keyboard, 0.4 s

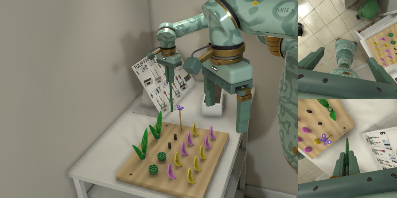R 37 574 1247, 0 100 0, -64 0 77, 9. L 127 346 563, 0 100 0, -34 0 94, 110. Base. Camera 817, -5 47 88, 100 10 0

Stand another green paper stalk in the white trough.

R> d71 r20 w65 q10 x9
